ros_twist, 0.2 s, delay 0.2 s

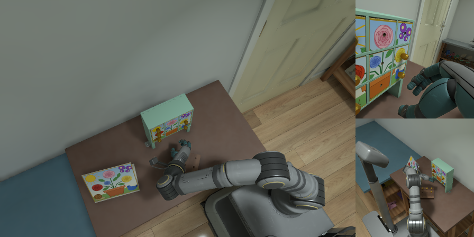R 413 300 130, 60 -4 -80, 17 -97 17, 26, tips 13 20 105, 20 59 105, 5 59 105. Base. Camera 144 461 1098, 35 -20 -91, -46 -89 2

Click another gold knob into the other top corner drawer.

twist: {linear: {x: -0.032, y: -0.044, z: -0.083}, angular: {x: 0.03, y: 0.90, z: 0.05}}
gripper: {position: 0.026}
thumb: {thumb_x: 0.000, thumb_y: 0.000, thumb_z: 0.000}
index: {index_x: 0.000, index_y: 0.000, index_z: 0.000}
middle: {middle_x: 0.000, middle_y: 0.000, middle_z: 0.000}
cmd_vel: {linear: {x: 0.000, y: 0.000}, angular: {z: 0.00}}
